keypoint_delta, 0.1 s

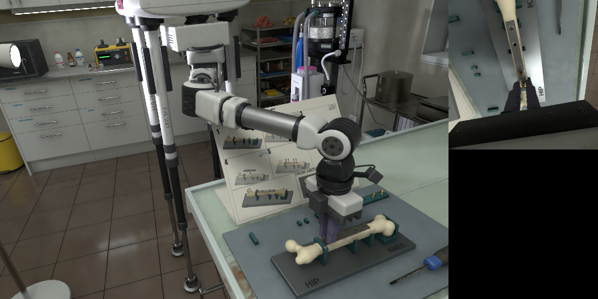R 189 459 484, 0 100 0, 39 0 -92, 12. Base. Camera 552, -3 45 89, 100 7 0

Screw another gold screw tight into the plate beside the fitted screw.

R499500500489500490513500509
